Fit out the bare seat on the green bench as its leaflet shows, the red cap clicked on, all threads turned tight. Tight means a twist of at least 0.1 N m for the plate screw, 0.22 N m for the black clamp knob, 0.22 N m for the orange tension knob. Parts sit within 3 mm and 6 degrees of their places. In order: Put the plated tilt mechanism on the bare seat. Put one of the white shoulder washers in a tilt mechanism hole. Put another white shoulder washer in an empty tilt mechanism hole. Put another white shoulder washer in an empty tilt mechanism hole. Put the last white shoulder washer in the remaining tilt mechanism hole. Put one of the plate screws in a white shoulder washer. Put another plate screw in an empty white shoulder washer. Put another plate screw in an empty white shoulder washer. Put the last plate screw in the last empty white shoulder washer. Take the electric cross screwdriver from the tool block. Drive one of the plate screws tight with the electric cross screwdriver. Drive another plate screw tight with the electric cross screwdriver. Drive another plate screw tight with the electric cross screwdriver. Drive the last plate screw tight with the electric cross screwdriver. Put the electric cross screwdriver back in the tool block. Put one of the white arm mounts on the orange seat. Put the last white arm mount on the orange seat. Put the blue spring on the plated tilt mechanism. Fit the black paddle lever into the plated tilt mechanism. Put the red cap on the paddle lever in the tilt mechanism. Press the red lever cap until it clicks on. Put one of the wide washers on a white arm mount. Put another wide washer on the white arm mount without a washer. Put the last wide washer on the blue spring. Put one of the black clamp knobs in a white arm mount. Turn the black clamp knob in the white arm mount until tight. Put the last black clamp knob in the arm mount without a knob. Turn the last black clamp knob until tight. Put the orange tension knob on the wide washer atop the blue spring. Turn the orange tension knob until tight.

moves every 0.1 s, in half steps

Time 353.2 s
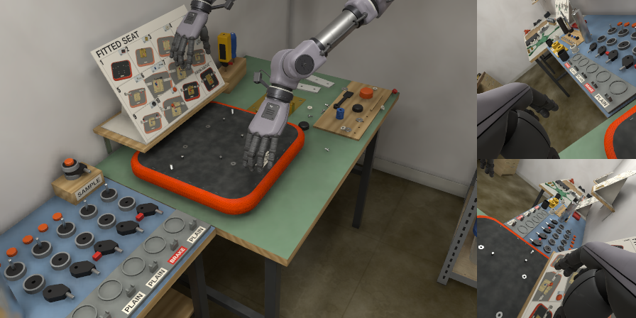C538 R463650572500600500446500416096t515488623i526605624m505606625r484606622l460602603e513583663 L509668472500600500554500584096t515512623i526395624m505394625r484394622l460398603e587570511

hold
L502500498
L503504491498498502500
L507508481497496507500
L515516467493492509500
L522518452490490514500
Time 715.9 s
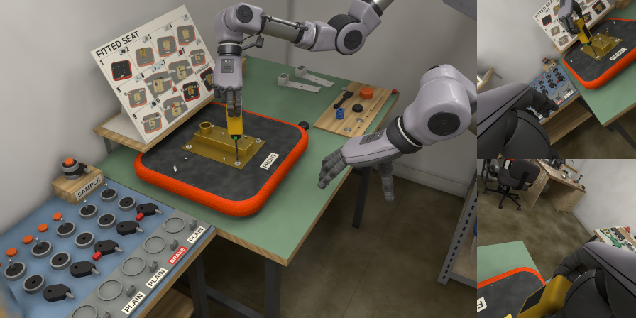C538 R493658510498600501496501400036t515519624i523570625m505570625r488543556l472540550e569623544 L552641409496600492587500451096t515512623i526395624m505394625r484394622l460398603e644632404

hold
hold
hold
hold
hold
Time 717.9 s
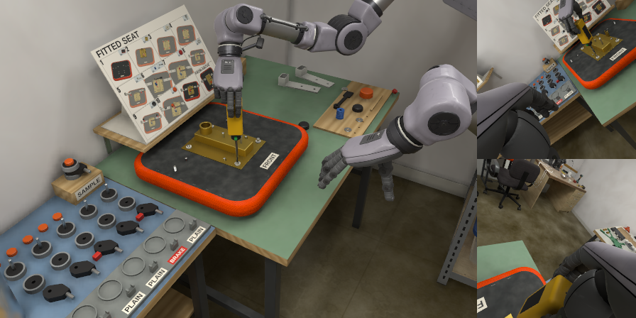C538 R493659510498600501496501400036t515519624i523570625m505570625r488543556l472540550e569623544 L552641409496600492587500451096t515512623i526395624m505394625r484394622l460398603e644632404

hold
hold
hold
hold
hold
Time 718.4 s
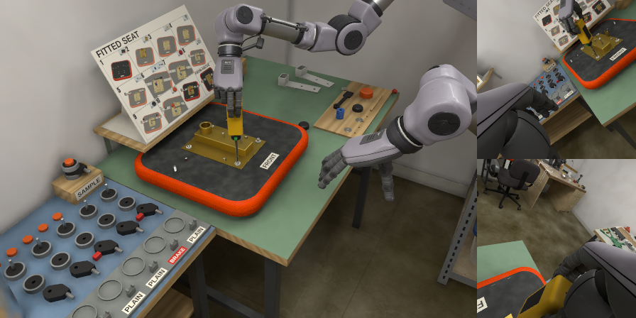C538 R493659510498600501496501400036t515519624i523570625m505570625r488543556l472540550e569623544 L552641409496600492587500451096t515512623i526395624m505394625r484394622l460398603e644632404

hold
hold
hold
Ri499482495
hold
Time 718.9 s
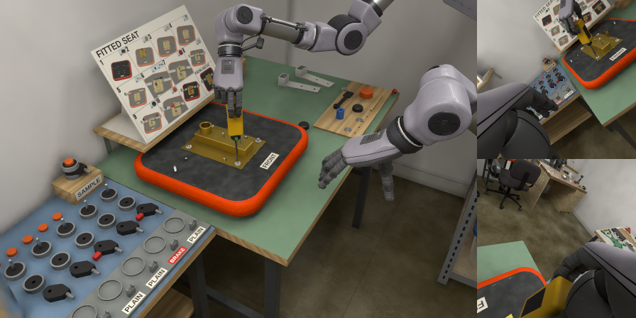C538 R493659510498600501496501400036t510519624i522569625m505571625r488543556l472540550e569623544 L552641409496600492587500451096t515512623i526395624m505394625r484394622l460398603e644632404

Rt511540486i499483495m499479492
R502508502
hold
hold
hold
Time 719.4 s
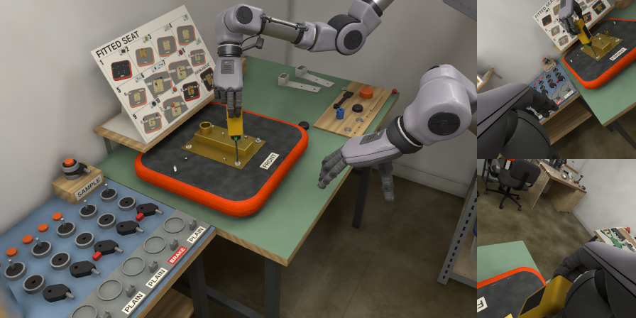C538 R493659510498600501496501400036t513519624i522569625m505571625r488543556l472540550e569623544 L552641409496600492587500451096t515512623i526395624m505394625r484394622l460398603e644632404

hold
hold
hold
Rt510541485i499482495m499480492
hold
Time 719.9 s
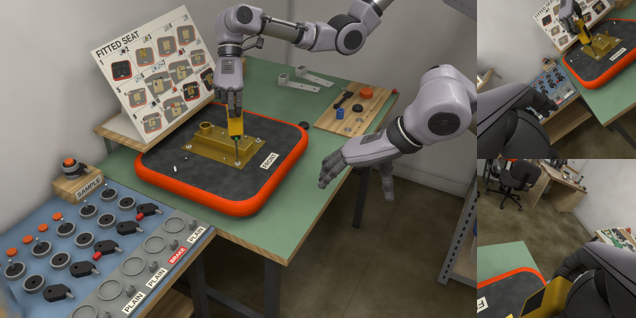C538 R493659510498600501497501400036t511519624i522569625m505571625r488543556l472540550e569623544 L552641409496600492587500451096t515512623i526395624m505394625r484394622l460398603e644632404

hold
hold
hold
R502506500
R502502500
R502500500t510541485i499482495m499480492
